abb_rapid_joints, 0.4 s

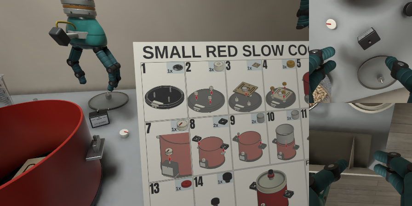R joints 83 86 -52 99 102 -103 118, 443 -373 302, 0 0 -100, 13 -99 0, 40, tips 0 -29 145, 12 28 146, -12 28 146. L joints 126 37 -128 84 -55 52 121, 539 102 163, 10 4 -99, 35 93 7, 76, tips 0 47 145, 12 -46 147, -12 -46 147. Torso joints 474. Base. Head -8 29. Camera 198 -13 272, 87 -12 -48, -14 -99 0
T_ROB_R: MoveAbsJ [82.9,85.7,-52.0,98.8,101.9,-103.5,118.0], vmax, fine, tool0;
T_ROB_R: g_MoveTo 39.7;
T_ROB_R: Set_thumb [0.0,-28.8,145.2];
T_ROB_R: Set_index [11.5,27.9,146.4];
T_ROB_R: Set_middle [-11.5,28.2,146.3];
T_ROB_L: MoveAbsJ [126.4,36.6,-127.6,84.3,-55.3,52.1,121.0], vmax, fine, tool0;
T_ROB_L: g_MoveTo 76.0;
T_ROB_L: Set_thumb [0.0,47.1,145.2];
T_ROB_L: Set_index [11.5,-46.0,146.9];
T_ROB_L: Set_middle [-11.5,-46.1,146.8];
Set_torso [473.6];
Set_base [0.0,0.0,0.0];
Set_head [-7.9,28.9];

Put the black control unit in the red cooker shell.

T_ROB_R: MoveAbsJ [82.8,85.6,-52.1,98.8,101.9,-103.4,118.0], vmax, fine, tool0;
T_ROB_R: g_MoveTo 39.9;
T_ROB_R: Set_thumb [0.0,-28.9,145.2];
T_ROB_R: Set_index [11.5,28.0,146.3];
T_ROB_R: Set_middle [-11.5,28.3,146.2];
T_ROB_L: MoveAbsJ [121.1,34.1,-131.6,79.7,-55.8,46.0,154.7], vmax, fine, tool0;
T_ROB_L: g_MoveTo 75.9;
T_ROB_L: Set_thumb [0.0,47.2,145.2];
T_ROB_L: Set_index [11.5,-46.4,146.9];
T_ROB_L: Set_middle [-11.5,-46.4,146.8];
Set_base [-0.1,0.1,0.0];
